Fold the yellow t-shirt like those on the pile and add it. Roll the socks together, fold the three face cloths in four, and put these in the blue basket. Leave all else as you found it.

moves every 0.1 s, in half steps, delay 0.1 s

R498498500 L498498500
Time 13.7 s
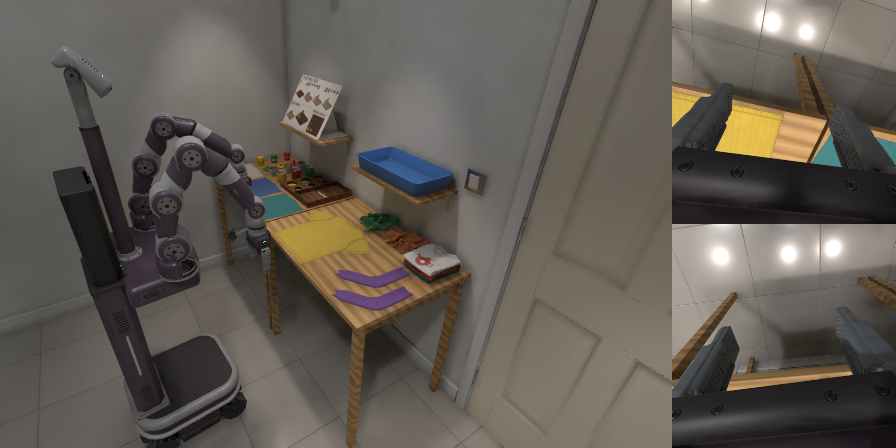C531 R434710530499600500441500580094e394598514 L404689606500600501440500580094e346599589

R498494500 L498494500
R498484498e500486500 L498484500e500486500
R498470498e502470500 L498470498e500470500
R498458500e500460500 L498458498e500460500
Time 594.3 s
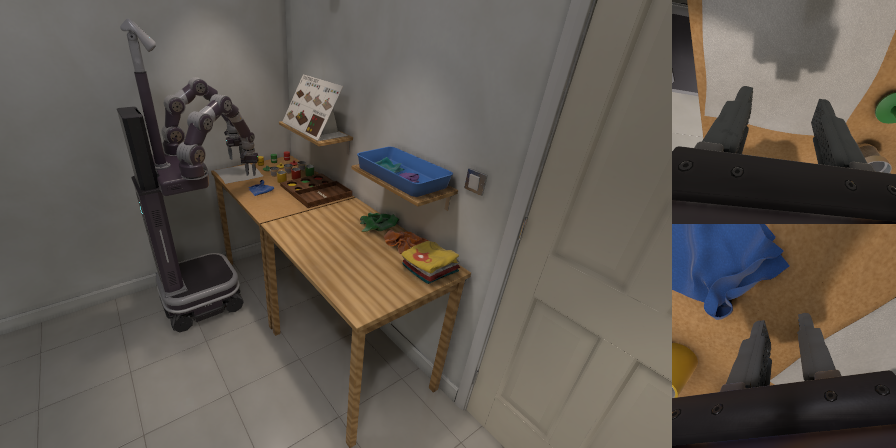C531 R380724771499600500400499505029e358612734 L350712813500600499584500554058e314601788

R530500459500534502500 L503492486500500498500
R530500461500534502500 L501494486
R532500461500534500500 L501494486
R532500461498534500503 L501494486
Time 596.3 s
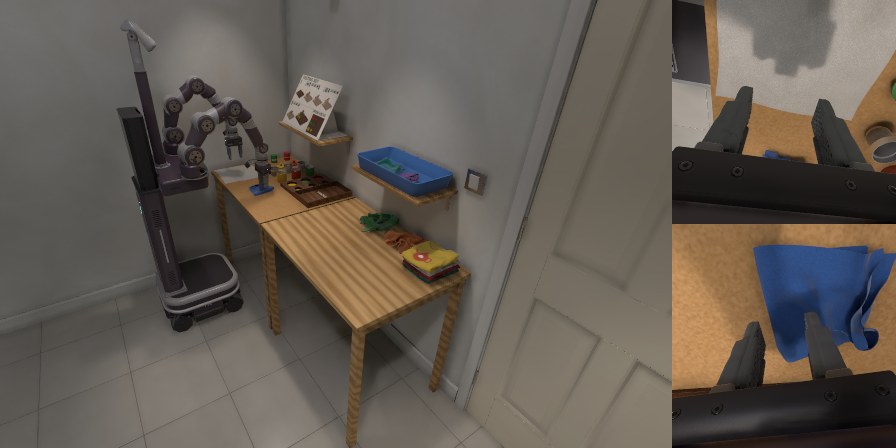C531 R402729744497600503436496577040e375612720 L351709804502600497584500554058e313598783

R503536492502506502500
R502534496
R500526498
R498516498
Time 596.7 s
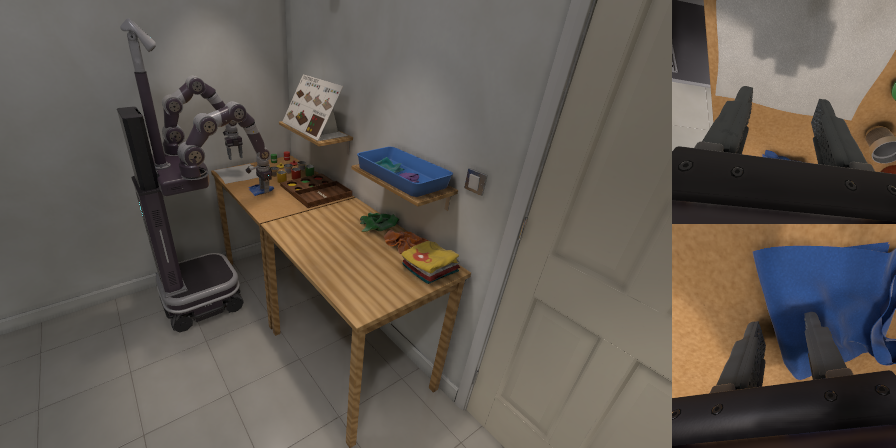C531 R403737743496600504439495579040e379618720 L351709804502600497584500554058e313598783

R498506498
hold
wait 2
R498500498
hold
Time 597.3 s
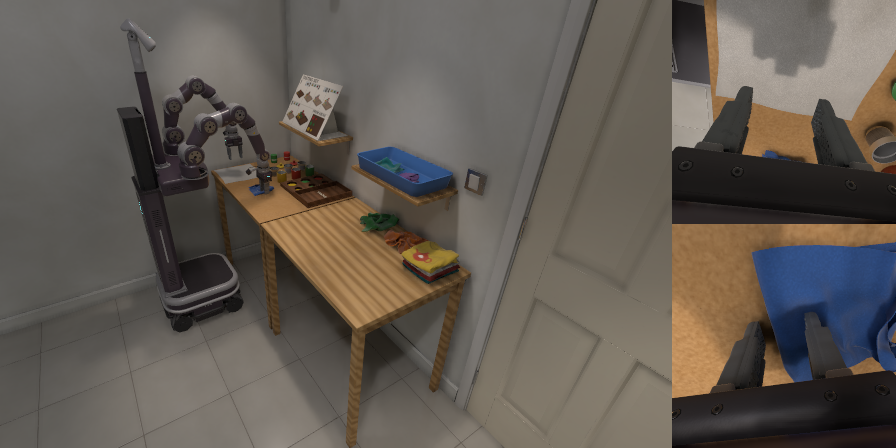C531 R403739743496600504439495579040e379619721 L351709804502600497584500554058e313598783

R498502500
R498504500
hold
R500502498
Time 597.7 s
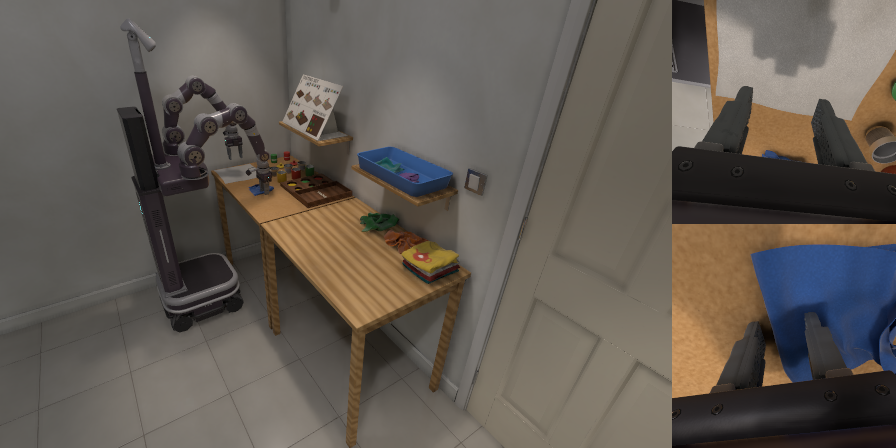C531 R403740743496600504439495579040e380620721 L351709804502600497584500554058e313598783

R500504498
R498504500
R498504500
hold
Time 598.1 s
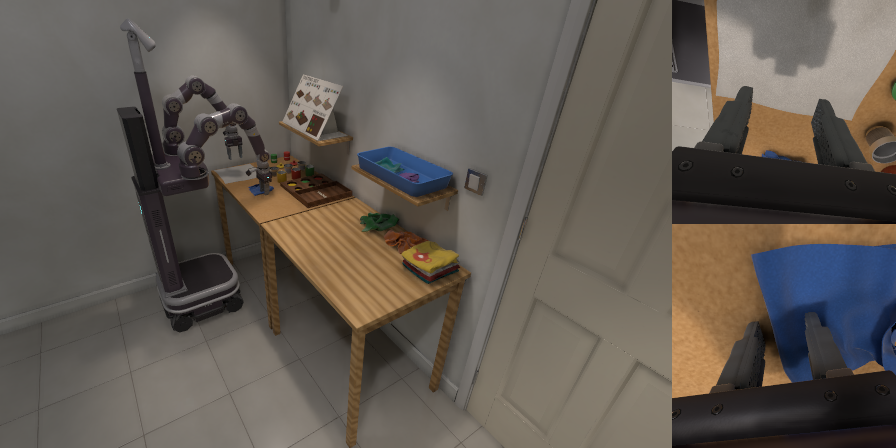C531 R403740742497600504439495579040e380620721 L351709804502600497584500554058e313598783

R498504500500500500497
R498502500
R498502500502500500496
hold
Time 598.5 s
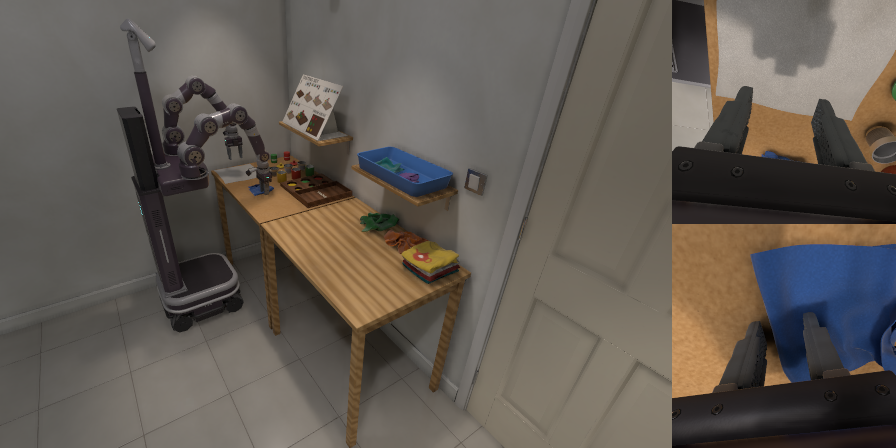C531 R403740743497600504439495579033e380620722 L351709804502600497584500554058e313598783

R496502500500500500497
hold
R498504500500500500496
R498502500
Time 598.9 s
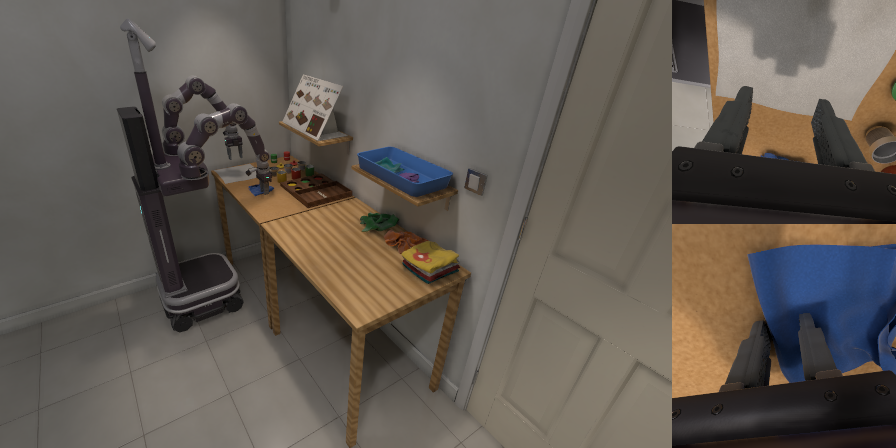C531 R403740743497600504439495579027e380620722 L351709804502600497584500554058e313598783

R498502500500500500497
hold
R498504500
hold
R498502498
hold
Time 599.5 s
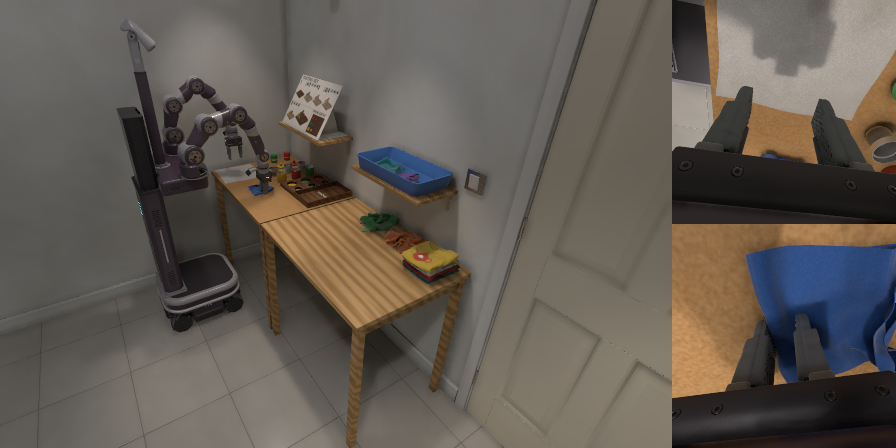C531 R402740743496600504439495579024e379620722 L351709804502600497584500554058e313598783

R498504500500500500496
hold
R498502498
hold
R498502500500500500496
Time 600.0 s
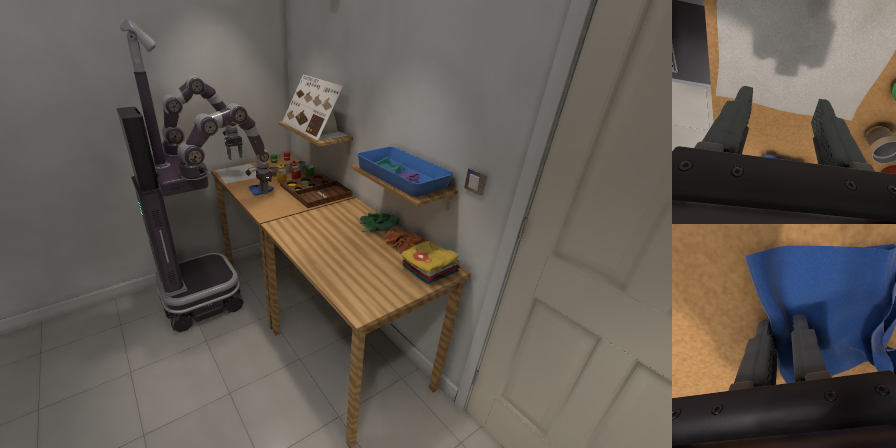C531 R402740743496600504439494579020e379620722 L351709804502600497584500554058e313598783

hold
R498504500
hold
R498502500500500500496
hold
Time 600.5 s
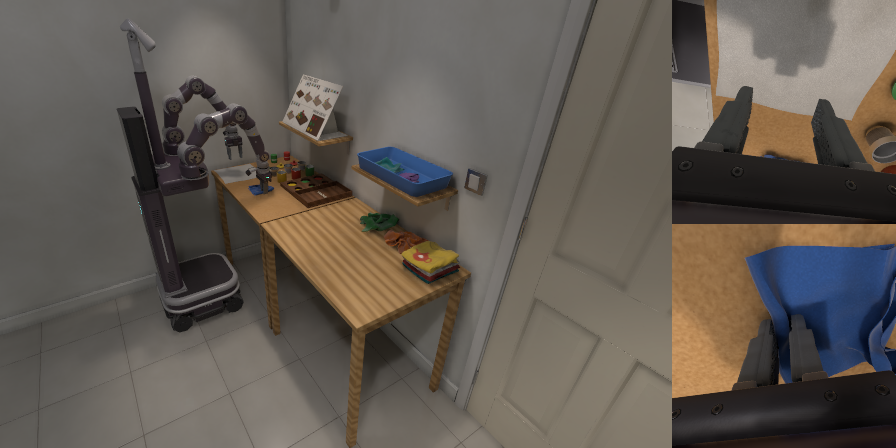C531 R402740743496600504439494579017e379620722 L351709804502600497584500554058e313598783

hold
hold
R496504500500500498496
hold
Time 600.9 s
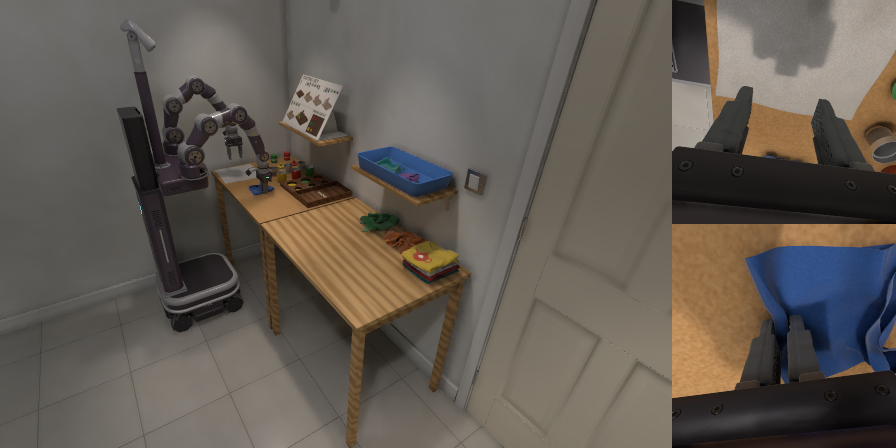C531 R402740743496600504439495579011e379620722 L351709804502600497584500554058e313598783

R496502500
hold
R496502500500500502495
R498502500500500502495
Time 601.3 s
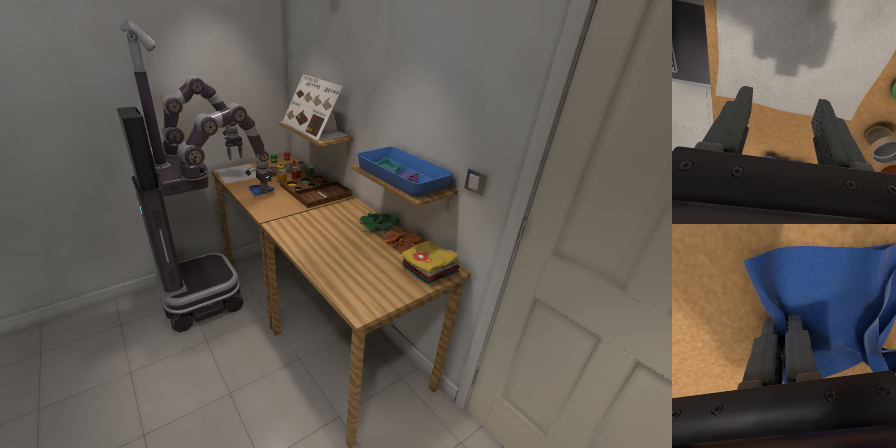C531 R402740743497600504439495579009e379620722 L351709804502600497584500554058e313598783

R498504502
hold
hold
R498502500
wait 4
R496488502500502498500
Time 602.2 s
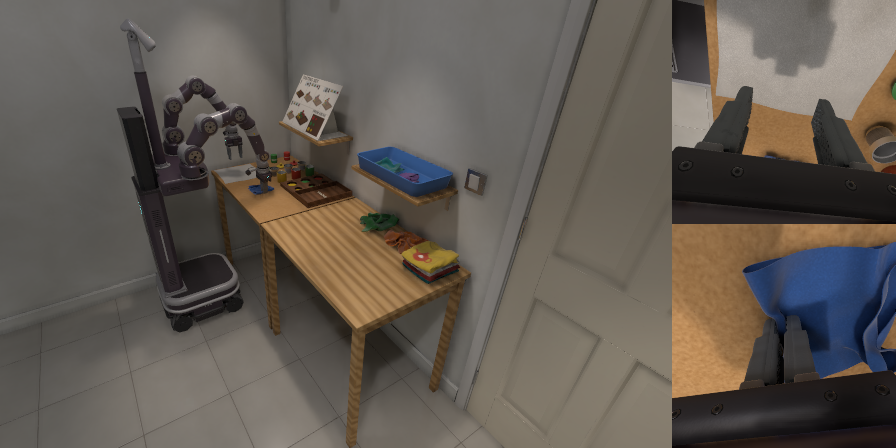C531 R402740743496600504439495579009e379620722 L351709804502600497584500554058e313598783

R495474507
R491452511500504496500
R487432513500506496500
R484422518500506496500
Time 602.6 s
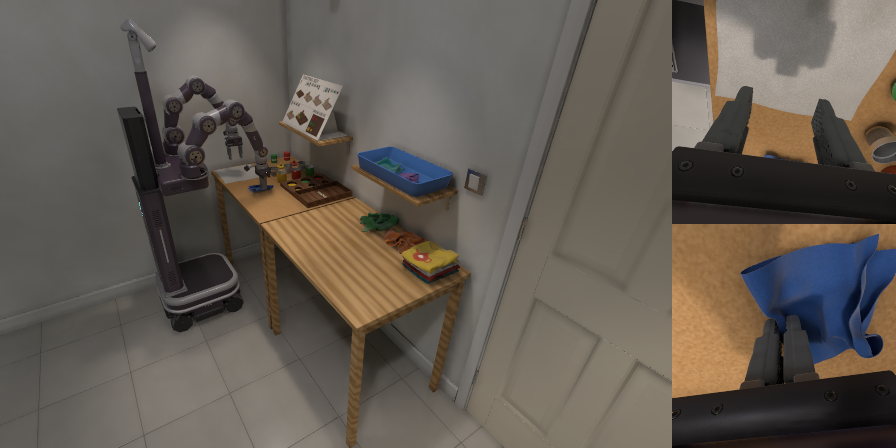C531 R401732745499600503441497581008e376616721 L351709804502600497584500554058e312598783

R482424524499506494500
R479428530499506494500
R477434532500504496500
R474438537500502496500
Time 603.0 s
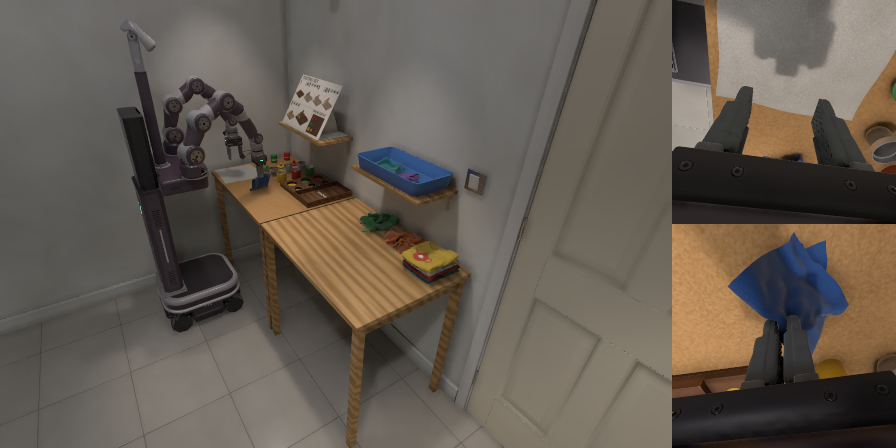C531 R397716751504600503444499583008e366604719 L351709804502600497584500554058e313598783

R472440541502502496500
R470444543504502498500
R469446547504500498500 L498498498
R465448552504500496500
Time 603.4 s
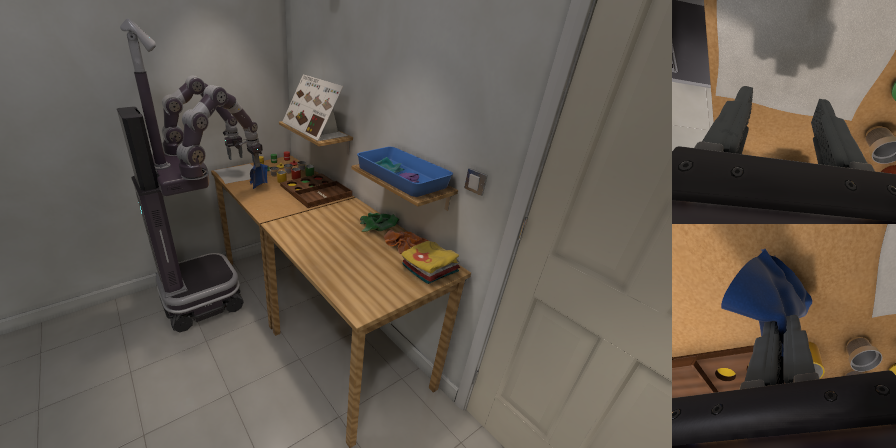C531 R391704760507600504446500584008e358598718 L351709804502600497584500554058e313598783

R463450554504502496500
R461456556504502496500
R462460558506500495500
R469470547
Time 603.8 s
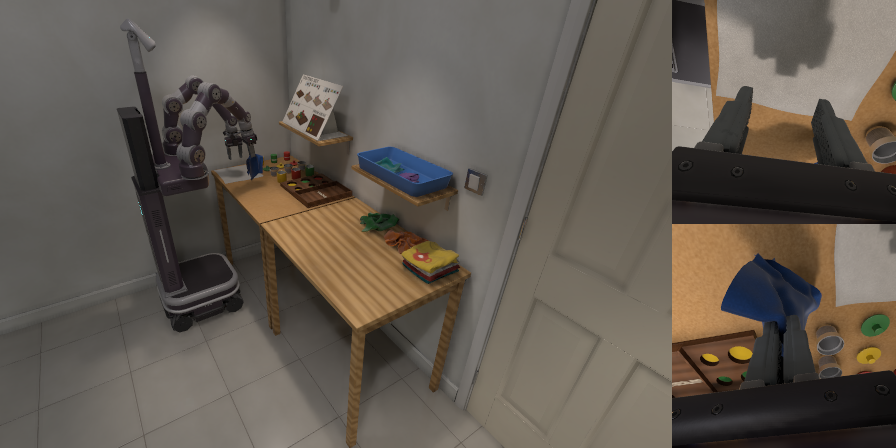C531 R384694772511599506446501584008e350595720 L351709804502600497584500554058e312598783

R479480530502500500500
R491492513
R496498502
R498500498502500500500
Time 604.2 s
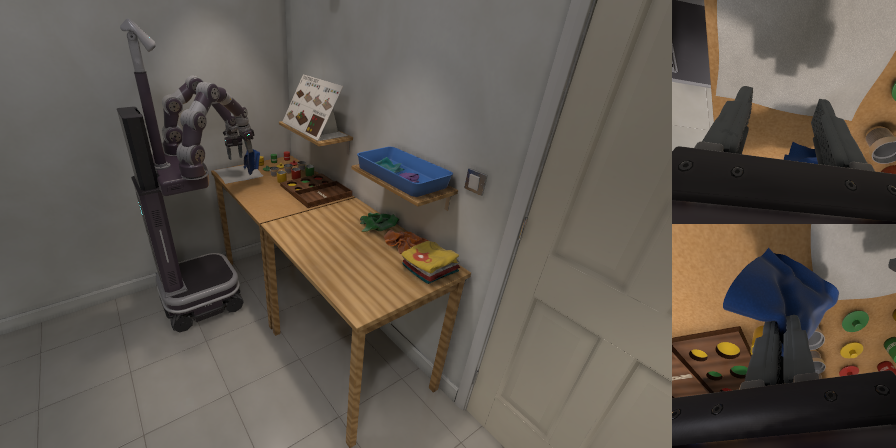C531 R380690779512599507446500584008e348595722 L351709804502600497584500554058e313598783

hold
R500498498
R500498498
hold
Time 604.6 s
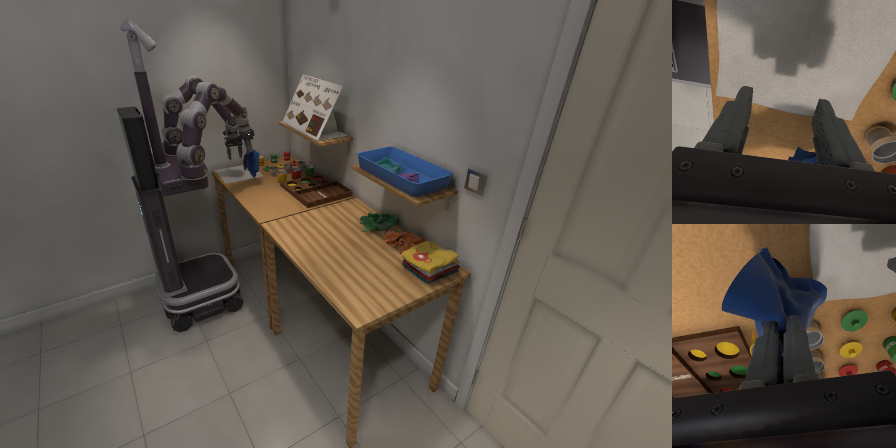C531 R380690779512599508446500584008e348595722 L351709804502600497584500554058e312598783

hold
hold
hold
hold
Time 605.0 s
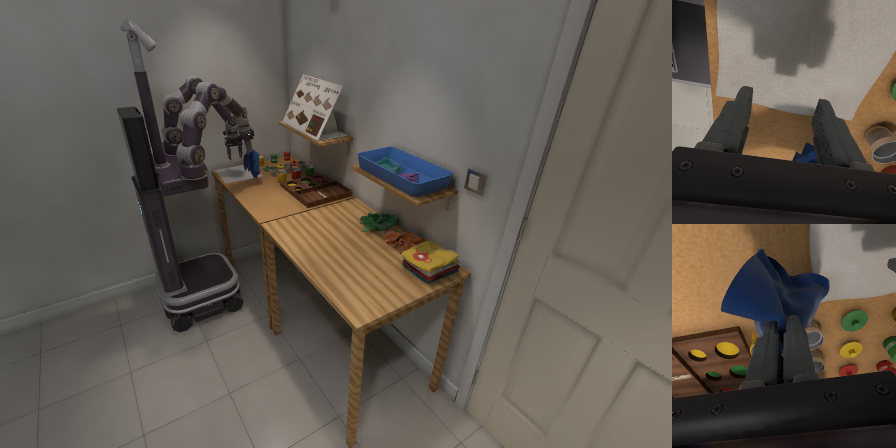C531 R380690779512599508446500584008e348595722 L351709804502600497584500554058e312598783

hold
hold
hold
hold
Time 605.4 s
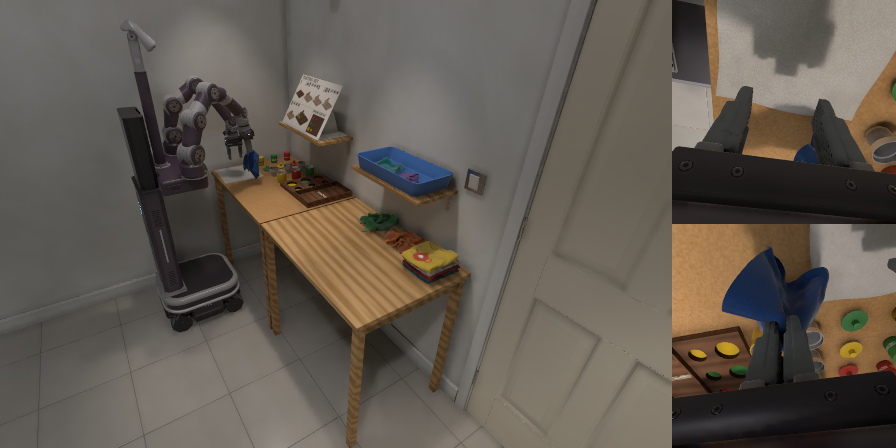C531 R380690779512599508446500584008e348595722 L351709804502600497584500554058e313598783

hold
hold
hold
hold
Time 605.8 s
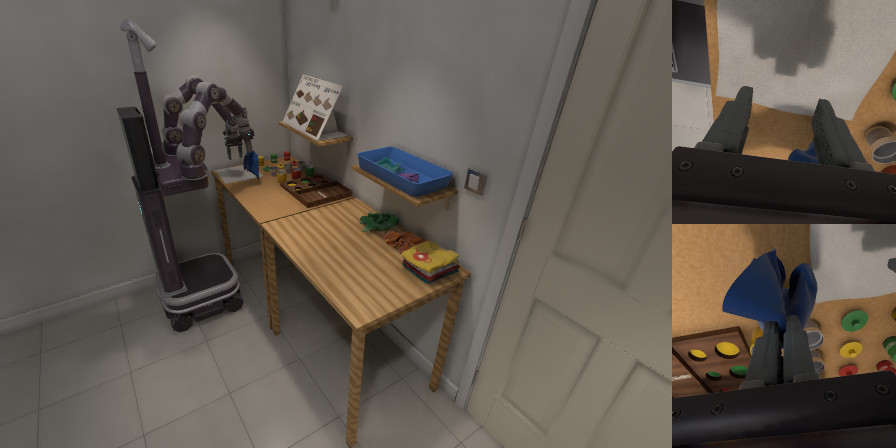C531 R380690779512599508446500584008e348595722 L351709804502600497584500554058e313598783

hold
hold
hold
hold
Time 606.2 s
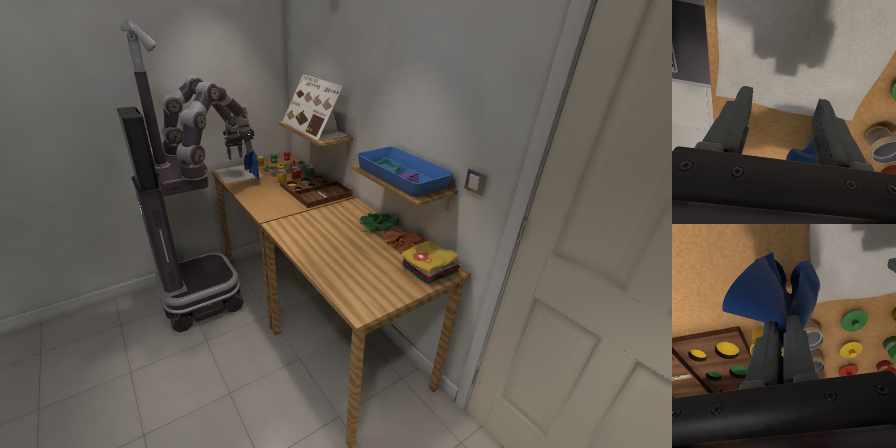C531 R380690779512599508446500584008e348595722 L351709804502600497584500554058e313598783

hold
hold
hold
hold
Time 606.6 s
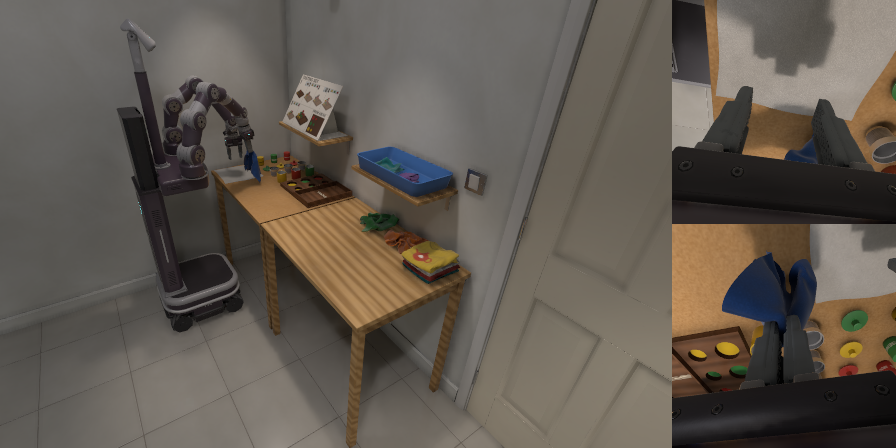C531 R380690779512599508446500584008e348595722 L351709804502600497584500554058e313598783

hold
hold
hold
hold
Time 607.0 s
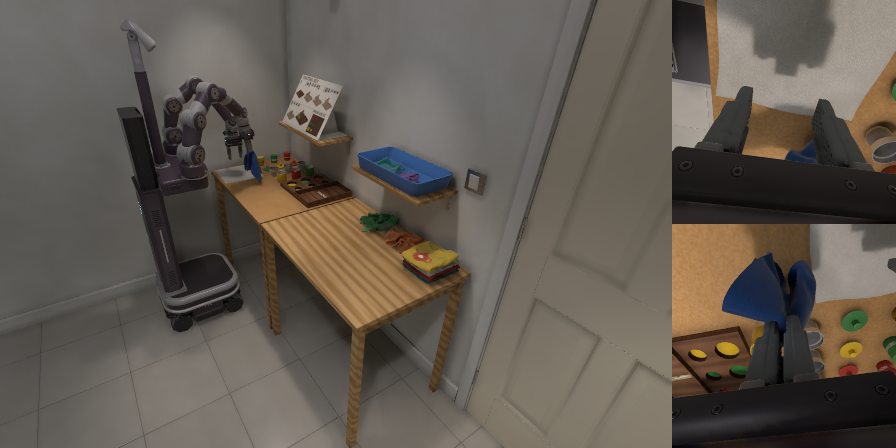C531 R380690779512599508446500584008e348595722 L351709804502600497584500554058e313598783

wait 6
R500494498 L500494498
R500486498e500488502 L500486498e500488500
R498476498e500478502 L498478498e502478500
R498470498e500470502 L498470498e502472502
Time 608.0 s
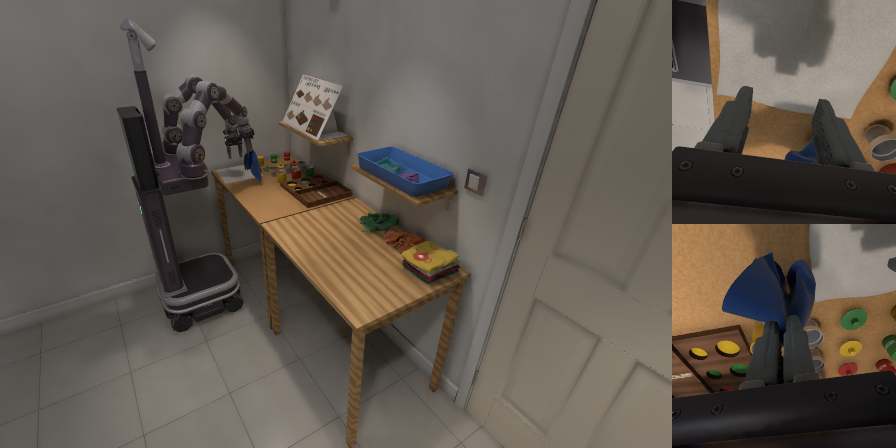C531 R380688779512599508446500584008e348594722 L351707804502600497584500554058e312597783

R498466498e502466502 L498464498e502466500
R500458498e500460502 L500458498e502460500
R500452498e500458500 L500452498e500456500
R500446498e500456496 L500446498e496454496
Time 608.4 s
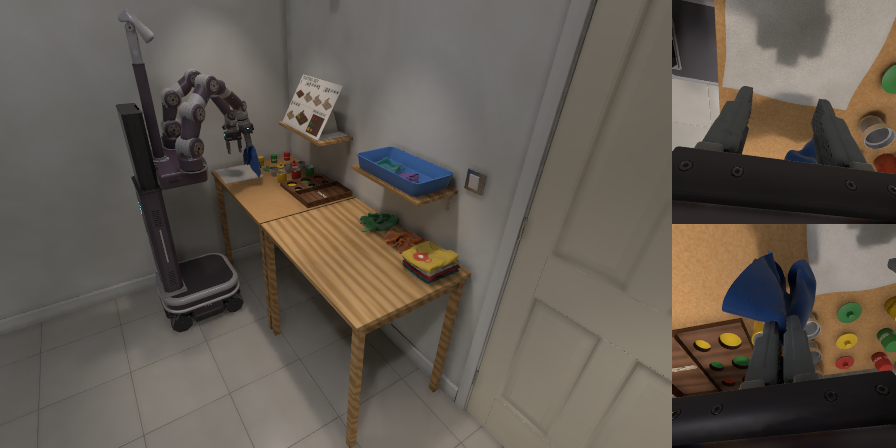C531 R380680779512599508446500584008e348586722 L351699804502600497584500554058e312589783

R498448498e500456498 L498448498e496456496
R498454498e500458500 L498456498e502458500
R500456498e500458502 L500456498e502458500
R500456498e500458502 L500456498e502458500
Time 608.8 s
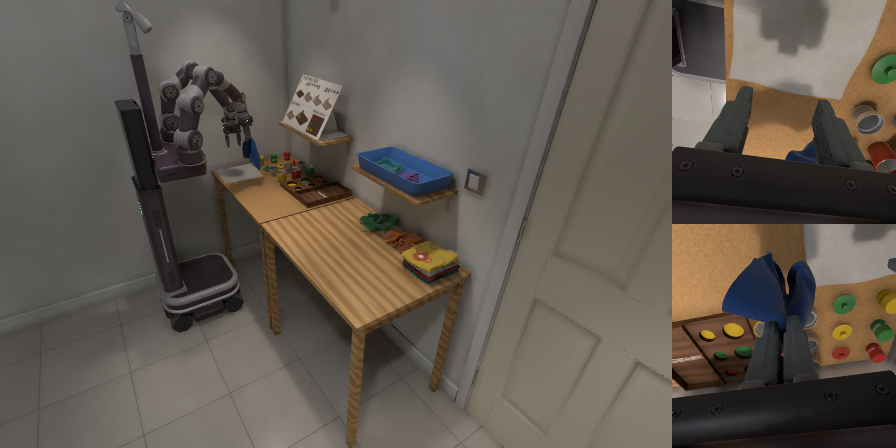C531 R380670779512599508446500584008e347577721 L351688804502600497584500554058e311579782

R498456498e500458502 L500456498e502458500
R498456498e500458502 L500456498e502458500
R500458498e502460502 L498458498e502458502
R500458498e500460502 L498458498e502458500
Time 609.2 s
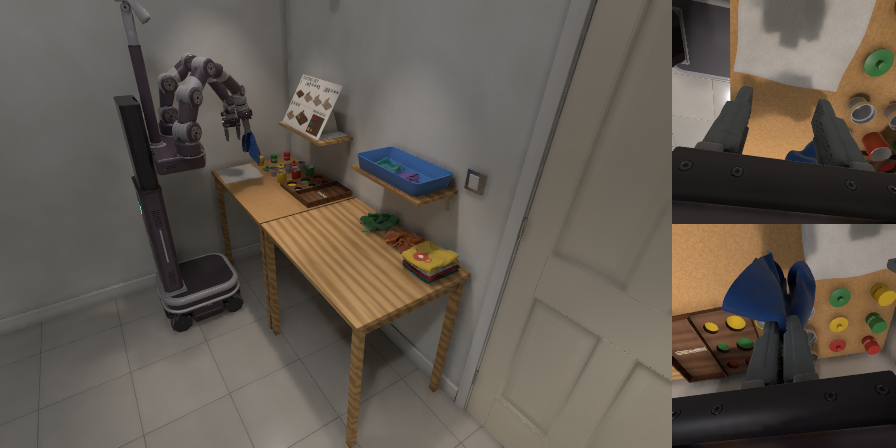C531 R380660779512599508446500584008e347567721 L351679804502600497584500554058e312570782

R498458498e500458502 L500458498e502460500
R498456496e500458500 L500456498e500458500
R500456496e500460500 L498456498e500458500
R500454498e500460500 L498456498e500458500
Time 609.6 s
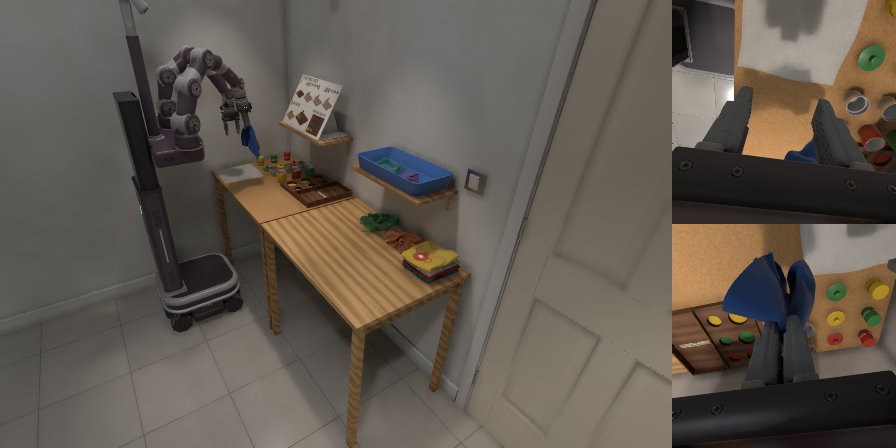C531 R380651779512599508446500584008e347558721 L351669804502600497584500554058e312560782

R498456498e500460502 L500458498e502460500
R498460498e500460502 L500460498e502460500
R500458498e500460502 L498456498e500460500
R500458498e500460502 L498456498e500460500
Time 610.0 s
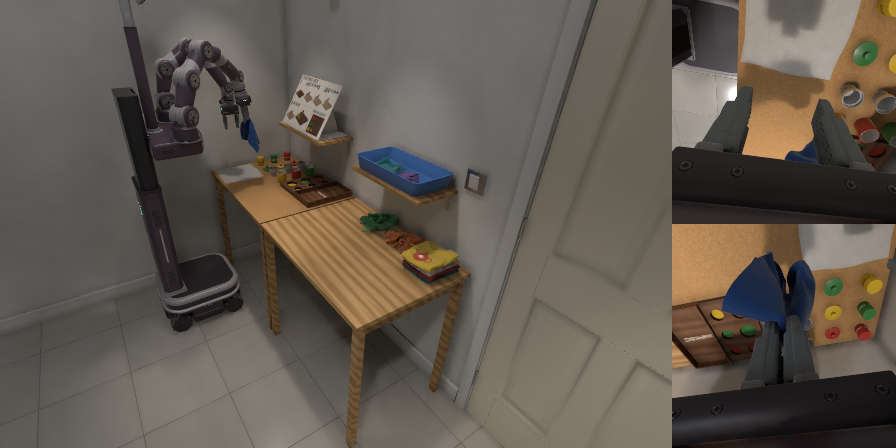C531 R380642779512599508446500584008e347549721 L351660804502600497584500554058e312551782

R498460498e500460502 L500460498e502462500
R498458498e500460502 L500460498e502460500
R500456498e500460500 L500456498e502458500
R500456496e500460500 L498456498e500458500
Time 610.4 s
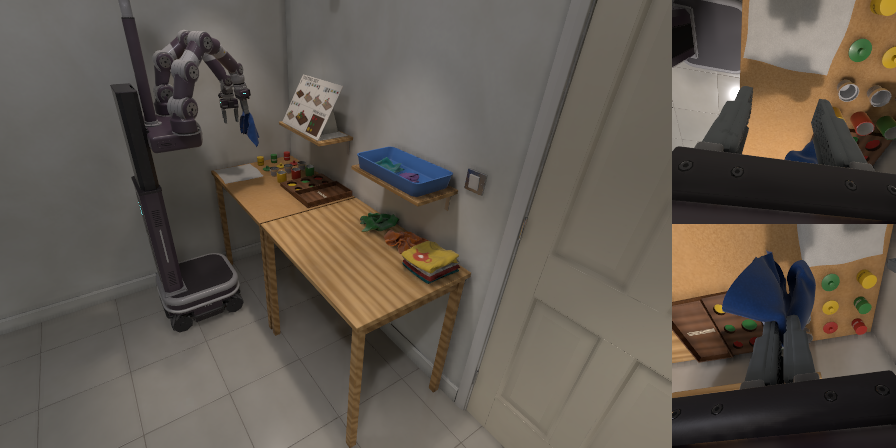C531 R380633779512599508446500584008e347540721 L351652804502600497584500554058e312543782

R498458496e500460502 L498458496e500460500
R498460498e500460502 L498460496e502460500
R498458498e500460502 L500458498e502460500
R500458498e500460502 L500458498e502460500
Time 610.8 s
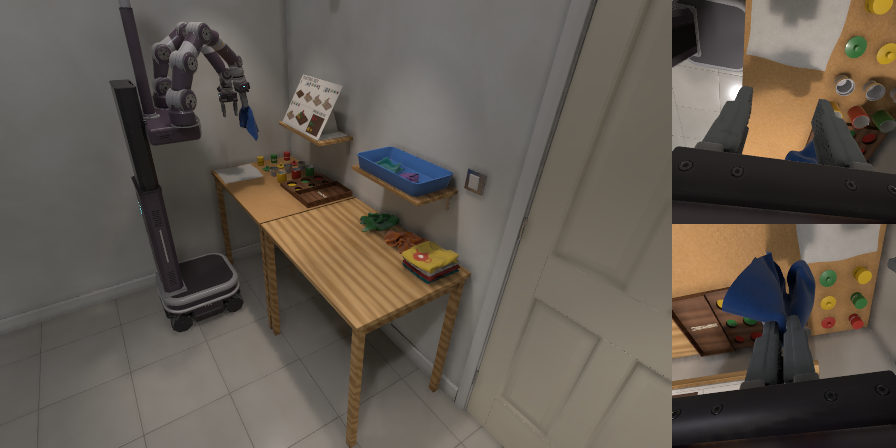C531 R380624779512599508446500584008e347531721 L351643804502600497584500554058e312533782

R500458498e500460502 L498458498e500460500
R498458496e500460502 L498458498e502460500
R498458496e500460500 L500456498e502458500
R498460498e502462502 L500460496e502460500
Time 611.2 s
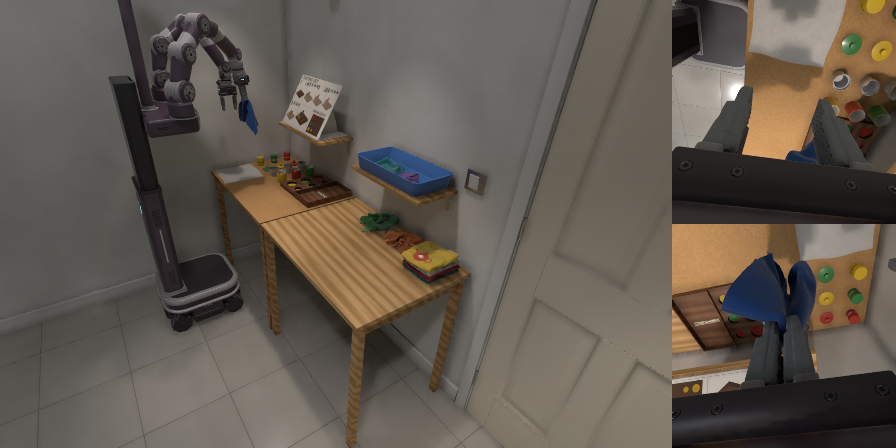C531 R380615779512599508446500584008e347522721 L351634804502600497584500554058e312525782

R500464498e502464504 L498466496e504464502
R500472498e503468506 L498474498e506470503
R500482498e502478504 L500480498e504480502
R498490496e500490502 L500488498e502490500
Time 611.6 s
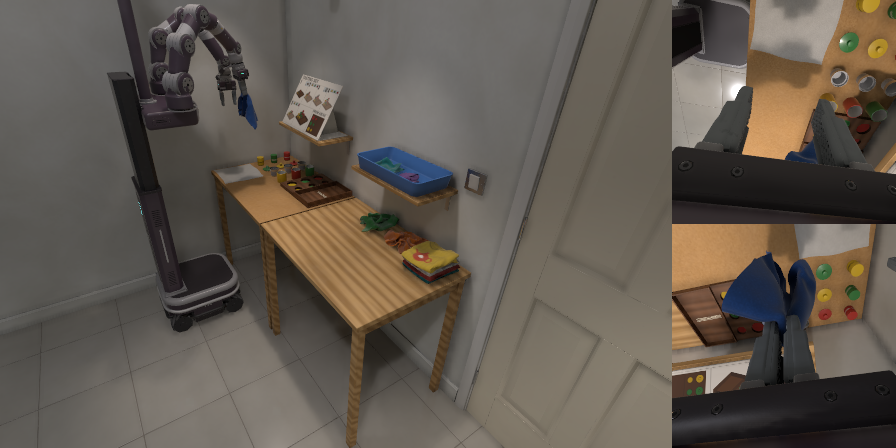C531 R380609779512599508446500584008e348514722 L351627804502600497584500554058e312517783

hold
hold
hold
hold
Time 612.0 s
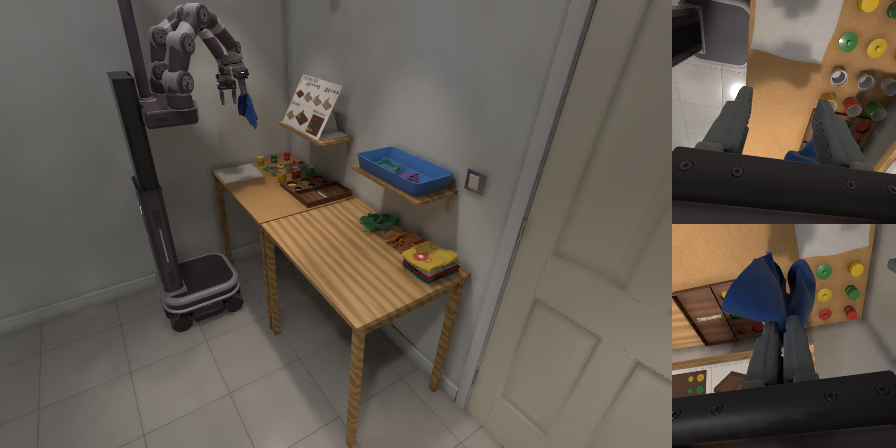C531 R380608779512599508446500584008e348513722 L351627804502600497584500554058e313515783

hold
B500497500
B500492500
B500486500
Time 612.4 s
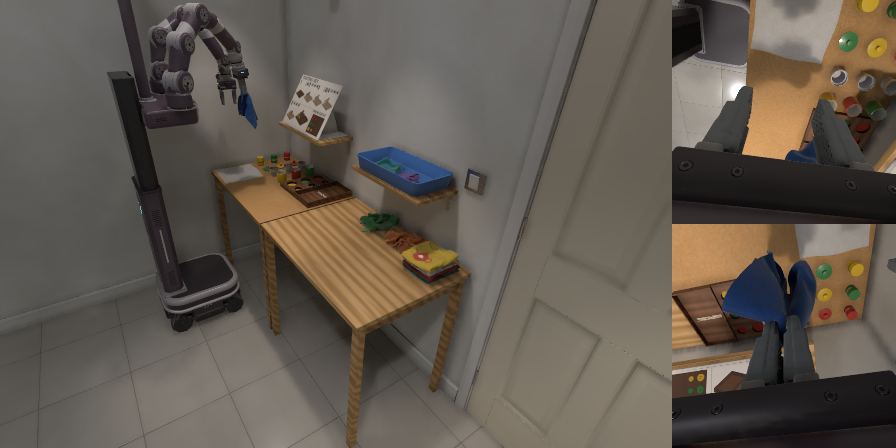C531 R380608778512599508446500584008e348513721 L351627804502600497584500554058e313515783

B500481500
B500475500
B500470500
B500465500
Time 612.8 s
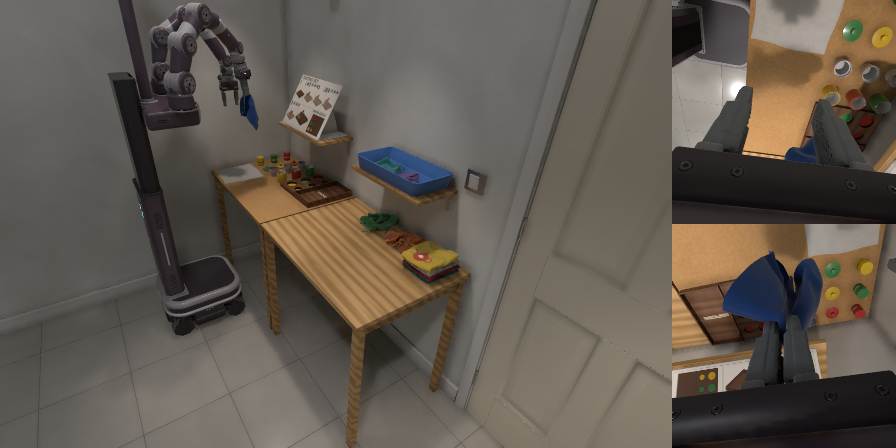C531 R385608770512599508446500584008e352513714 L356626796502600497584500554058e317515776

B500460500
B500455500
B500451499
B499446499
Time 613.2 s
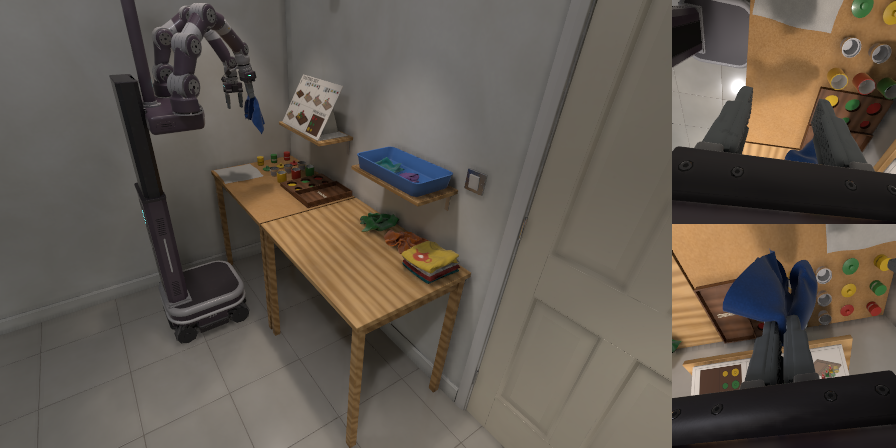C531 R395608755512599508446500584008e361513700 L366627780502600497584500554058e326515761

B499443500
B500440500
B500436500
B500434500
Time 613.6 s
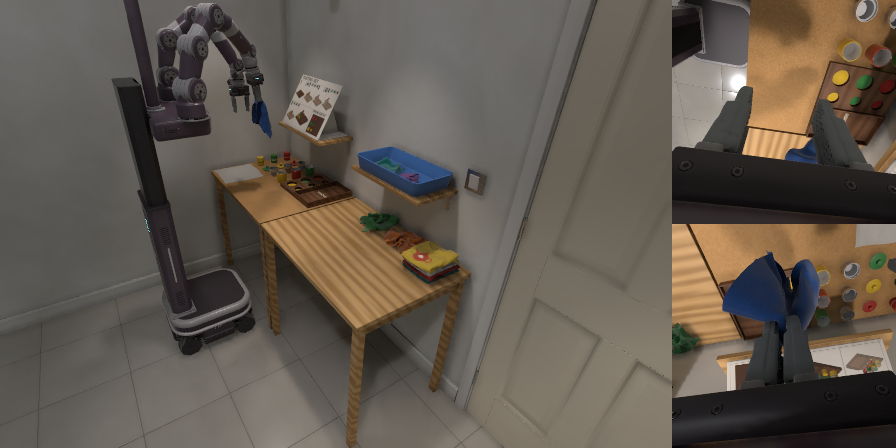C531 R409608733512599508447500585008e375513679 L380626758502600497584500554058e340515740

B500431499
B500430499
B500428500
B500426500
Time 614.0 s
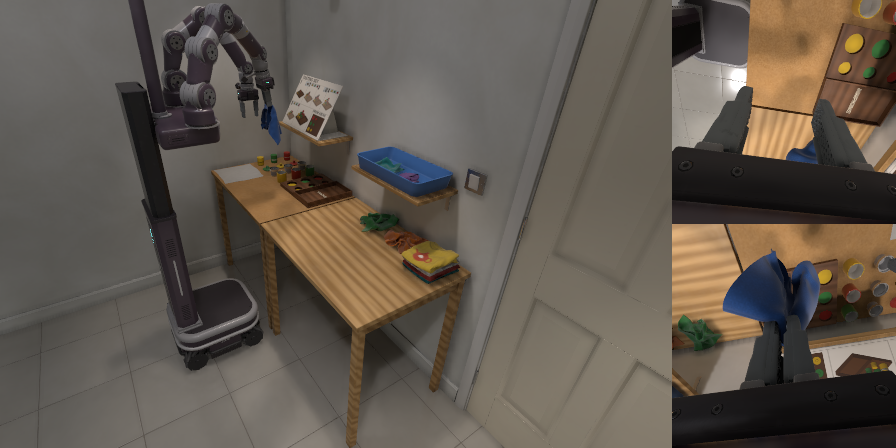C531 R425608707512599508447500585008e391513654 L396626733502600497585500553058e356515715

B499426499
B499427499
B500426500
B500427500
